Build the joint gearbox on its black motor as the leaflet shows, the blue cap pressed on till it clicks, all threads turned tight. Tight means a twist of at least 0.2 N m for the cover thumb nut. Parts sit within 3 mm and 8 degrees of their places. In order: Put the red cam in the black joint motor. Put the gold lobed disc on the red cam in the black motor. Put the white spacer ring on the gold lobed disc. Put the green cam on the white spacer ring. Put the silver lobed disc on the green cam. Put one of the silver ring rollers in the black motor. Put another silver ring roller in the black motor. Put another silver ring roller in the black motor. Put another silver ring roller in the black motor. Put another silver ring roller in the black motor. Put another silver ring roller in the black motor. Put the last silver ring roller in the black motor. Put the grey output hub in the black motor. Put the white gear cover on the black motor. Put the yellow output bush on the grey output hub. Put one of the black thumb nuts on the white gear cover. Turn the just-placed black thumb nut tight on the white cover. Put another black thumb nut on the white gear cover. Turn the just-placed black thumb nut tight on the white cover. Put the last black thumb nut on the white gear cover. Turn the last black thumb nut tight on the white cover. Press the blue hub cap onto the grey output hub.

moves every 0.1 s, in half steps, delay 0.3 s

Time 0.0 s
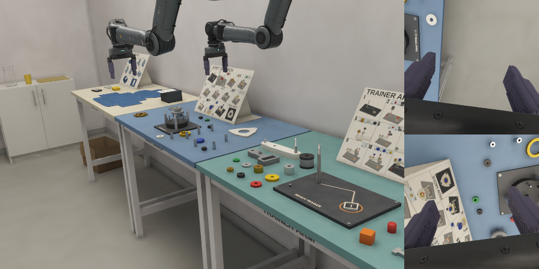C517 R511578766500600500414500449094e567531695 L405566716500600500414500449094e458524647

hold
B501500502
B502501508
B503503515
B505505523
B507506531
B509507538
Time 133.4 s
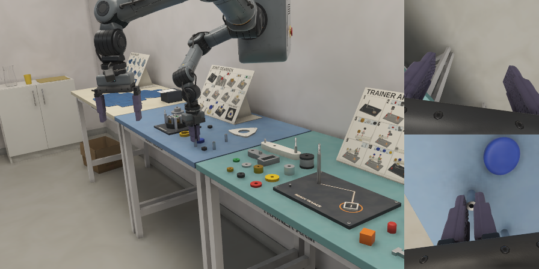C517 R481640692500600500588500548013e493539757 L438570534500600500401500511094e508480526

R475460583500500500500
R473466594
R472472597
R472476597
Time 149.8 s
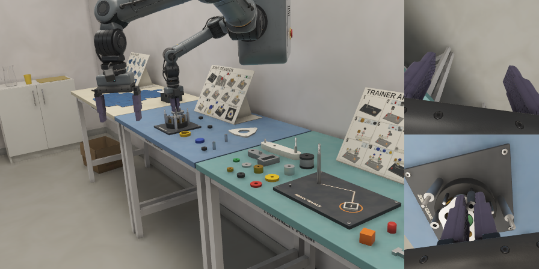C517 R453627787500600499588500548013e517522791 L438570534500600500401500511094e508481526

R500498500
R499498503
R499502503
R499504503
R499504503
R499506503
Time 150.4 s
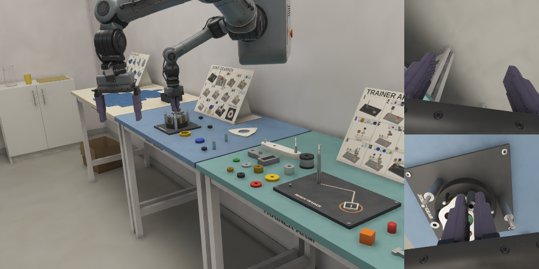C517 R453627787501600499588500548013e518522791 L438570534500600500401500511094e508481526

R498506501
R497504499
R499504498
R501504497
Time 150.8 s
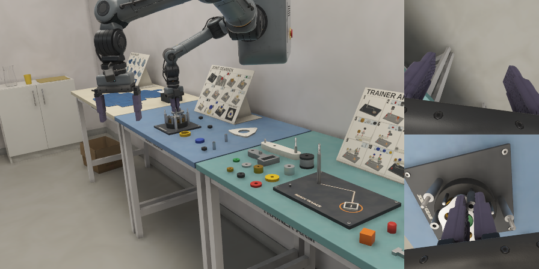C517 R453628787501600499588500548013e517522790 L438570534500600500401500511094e508481526

R503504498
R504504499
R501504502
hold
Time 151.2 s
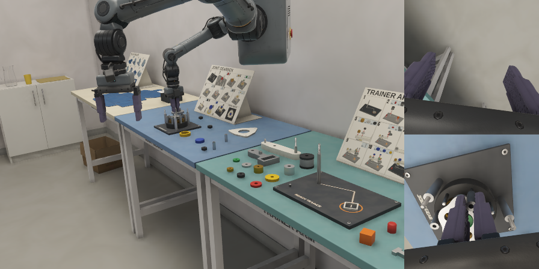C517 R453628787501600500588500548013e517523790 L438570534500600500401500511094e508481526

hold
R500506500
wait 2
R500502500501500502500
R500498500
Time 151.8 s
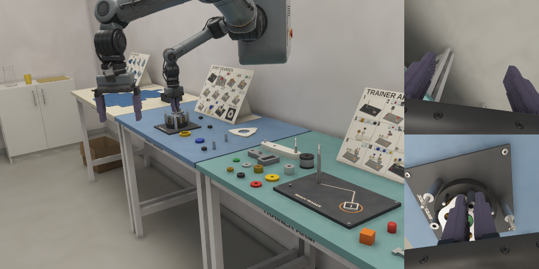C517 R453628787501600499588500548013e517523791 L438570534500600500401500511094e508481526

R500494500
R500492500
R500492500
R500492500
hold
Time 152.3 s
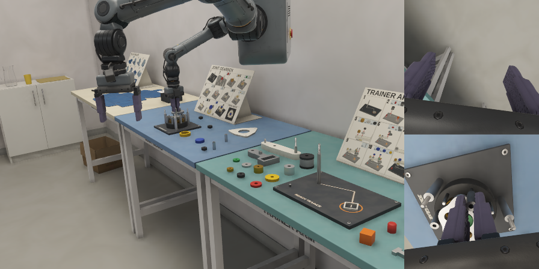C517 R454627787500600500588500548013e518522791 L438570534500600500401500511094e508481526

hold
hold
hold
R498502501
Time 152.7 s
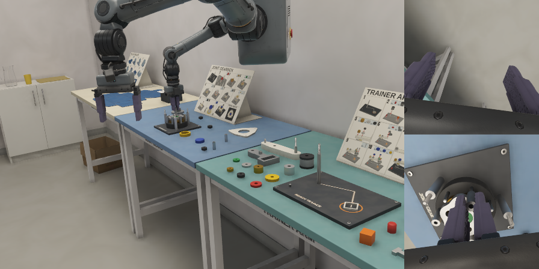C517 R454626787500600500588500548013e518522791 L438570534500600500401500511094e508481526

R498504501
R500506500
R500510500
R500510500
R500506500
hold
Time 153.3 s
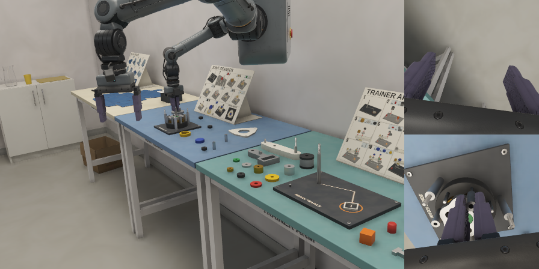C517 R453627787500600500588500548013e518522791 L438570534500600500401500511094e508481526

hold
R498506501
R498512501
R500516500
R500518500
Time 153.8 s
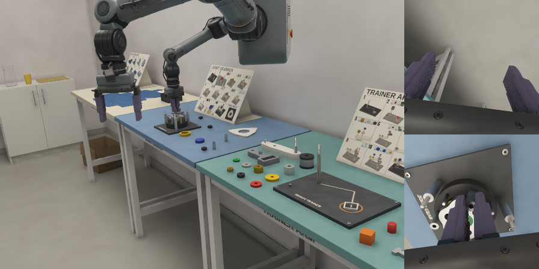C517 R454628787500600500588500548013e518523791 L438570534500600500401500511094e508481526

R500518500e492504496
R498514501
R499508503500500500500
hold
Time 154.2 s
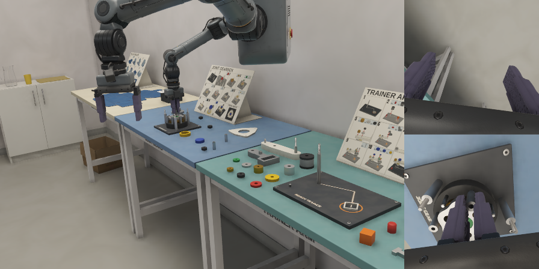C517 R454630787500600500588500548013e517524790 L438570534500600500401500511094e508481526

hold
R498502501
R500502500500500500510
R500500500
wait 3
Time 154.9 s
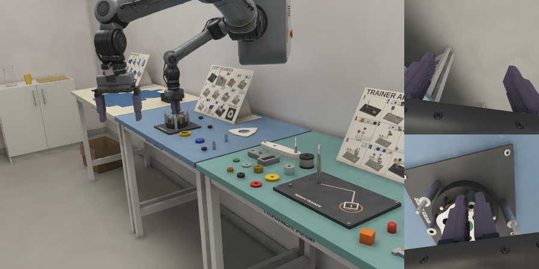C517 R454631787500600500588500548013e517524790 L438570534500600500401500511094e508481526

hold
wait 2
R500476500
R503452493500498500507
R516452470500492500500
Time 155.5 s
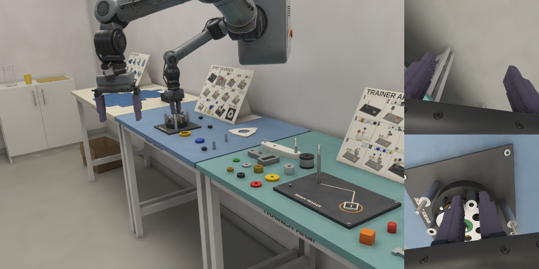C517 R454631787500600500588500548023e517524790 L438570534500600500401500511094e508481526

R532466441500488500500
R545480420500484500500
R550490411500482500500
R554496409499482498500
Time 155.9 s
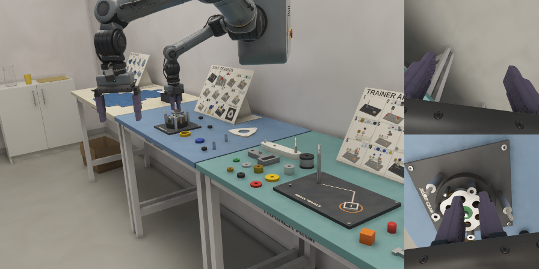C517 R455623784500600500586500550023e520520792 L438570534500600500401500511094e508481526

R557500410499482498500e504498502
R560504412500482500500e500500500
R562506413500484500500e496506498
R564506414499484498500e487508492
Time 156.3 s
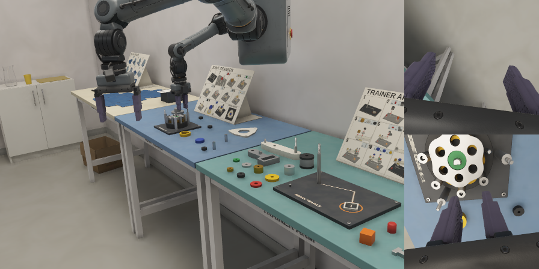C517 R464620767499600500580500560030e524519795 L438570534500600500401500511094e508481526

R564508417499484498500
R564510417500484500500
R567512417500484500500
R569512418499486498500
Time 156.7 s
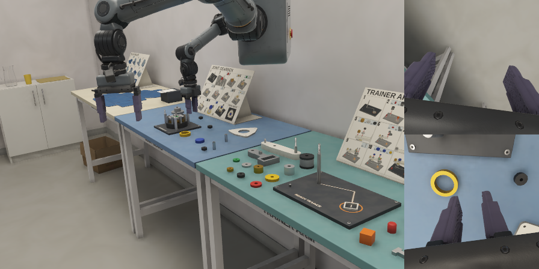C517 R479621745500600500571500571030e523519794 L438570534500600500401500511094e508481526

R569514420499486498500
R569516420500486500500e450532457
R570518422500486500500e445534446
R566522430500486500500
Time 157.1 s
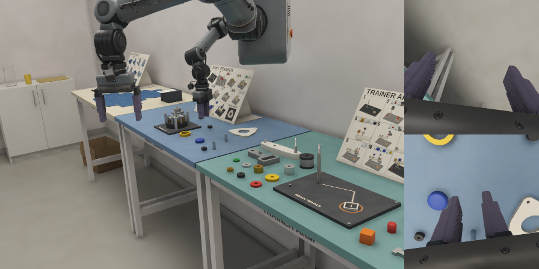C517 R494624727500600500562500579030e517524790 L438570534500600500401500511094e508481526

R559524437500488500500
R546528454499492498500
R530528469499496498500
R514518485500498500500
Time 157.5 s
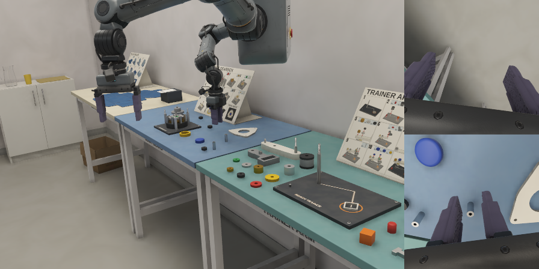C517 R509628710499600500553500585030e505532778 L438570534500600500401500511094e508481526

R504504495
hold
hold
R500500500
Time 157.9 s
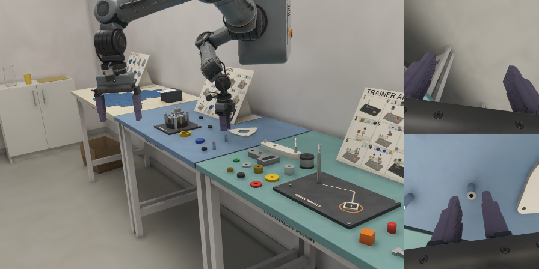C517 R517633702500600500549500587030e501540770 L438570534500600500401500511094e508481526

hold
R500508500
R500524500
R500532500
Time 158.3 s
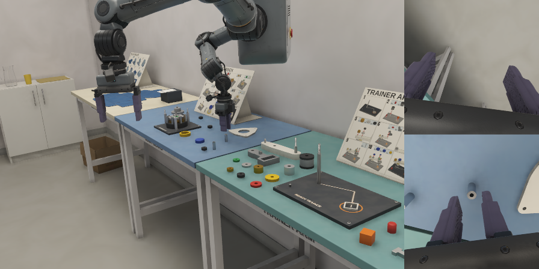C517 R517633702500600500549500587030e501540770 L438570534500600500401500511094e508481526

R498532501
R498524501
hold
hold
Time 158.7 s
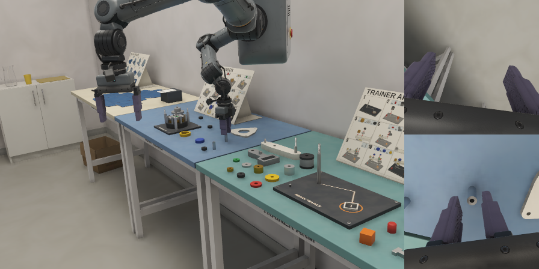C517 R517638702500600500549500587030e503543770 L438570534500600500401500511094e508481526

R500500500500500500470
hold
hold
hold
hold
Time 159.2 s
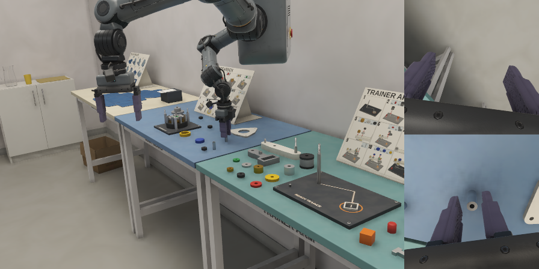C517 R516641702500600500549500587030e504544771 L438570534500600500401500511094e508481526

hold
hold
hold
R500476500
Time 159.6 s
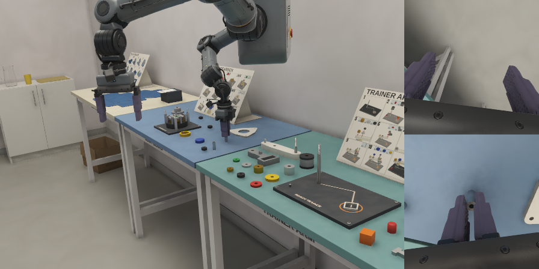C517 R516641702500600500549500587013e504544771 L438570534500600500401500511094e508481526

R495452506500498500500e486466505
R477450526500496500500e498450526
R457456547500492500500
R444464563500490500500
R438470572500488500500
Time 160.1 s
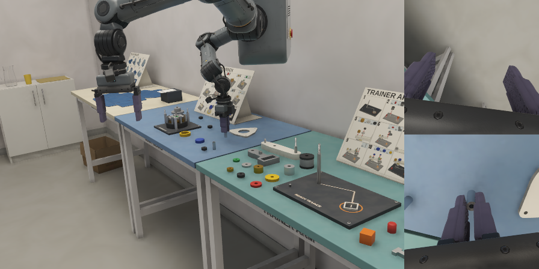C517 R515634704500600500548500588013e502541771 L438570534500600500401500511094e508481526

R436474576500486500500
R435476579500486500500
R437478578500486500500
R438480579500486500500
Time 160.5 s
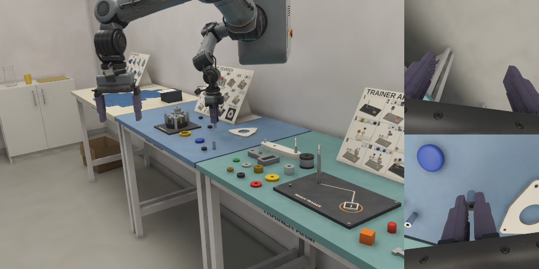C517 R505627716500600500542500591013e510529783 L438570534500600500401500511094e509481526

R439480581500486500500e533466523
R441482583501486502500
R442484584501484502500
R444486585500484500500
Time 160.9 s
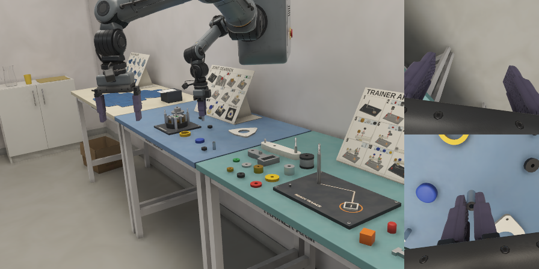C517 R489621736500600499530501595013e520521793 L438570534500600500401500511094e509481526

R444488588502484499500
R447490588503482501500
R451492590501482502500
R455496590500482500500
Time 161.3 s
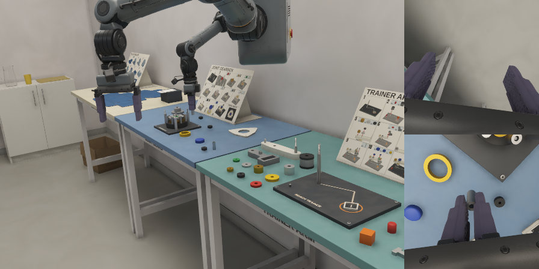C517 R476618755500600499519501598013e526516796 L438570534500600500401500511094e509481526

R462504582500484500500
R469512568501486502500e488496496
R482524544501490502500
R490530524
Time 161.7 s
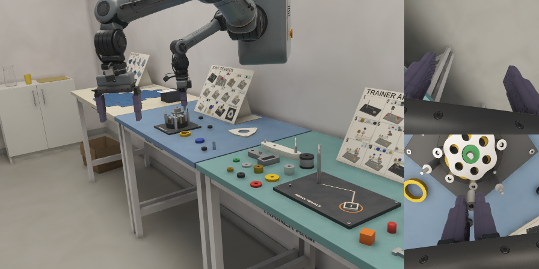C517 R466617775500600500505500600013e527514797 L438570534500600500401500511094e508481526

R498522508500498500500
R498506501
hold
hold
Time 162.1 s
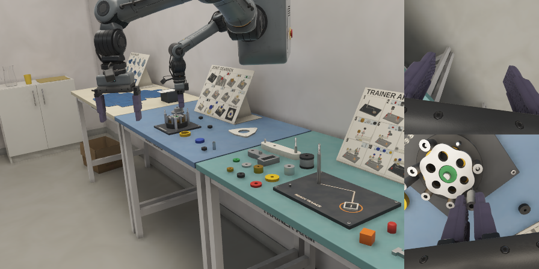C517 R462622783500600500499500600013e525515796 L438570534500600500401500511094e508481526

R503504501
R506506501
R507508500
R506510498
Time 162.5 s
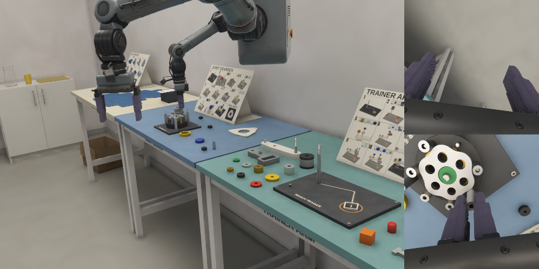C517 R462622783500600500499500600013e525515795 L438570534500600500401500511094e508481526

R503510498
R500510500
hold
hold
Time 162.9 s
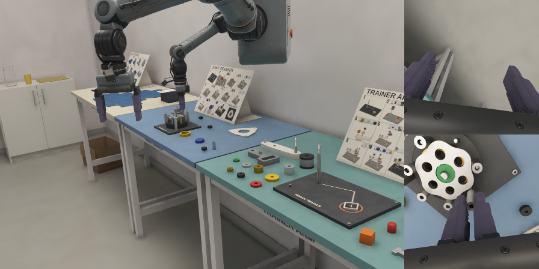C517 R463624783500600500499500600013e525516796 L438570534500600500401500511094e508481526

R500500500
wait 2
R500508500
R500516500
R500518500
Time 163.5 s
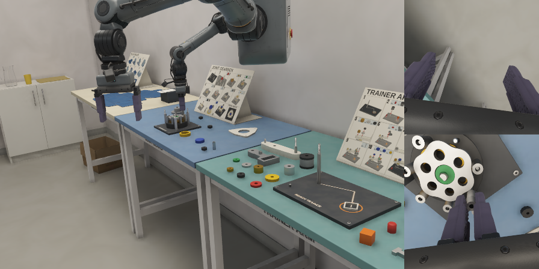C517 R463626783500600500499500600013e525517796 L438570534500600500401500511094e508481526

R500516500
R500516500
R500514500
R500510500
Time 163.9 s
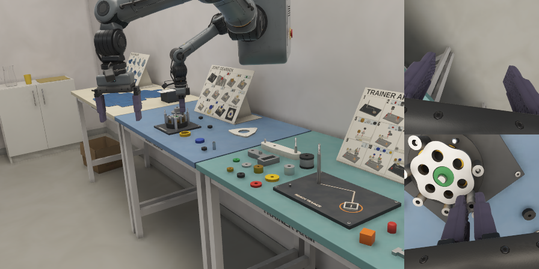C517 R463628783500600500499500600013e524518795 L438570534500600500401500511094e508481526

R500506500
hold
hold
R500502500500500500510
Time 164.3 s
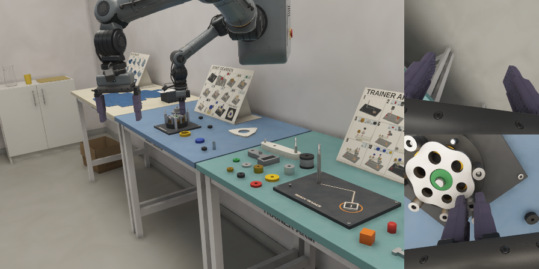C517 R463631783500600500499500600013e523520794 L438570534500600500401500511094e508481526

hold
hold
hold
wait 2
R500496500
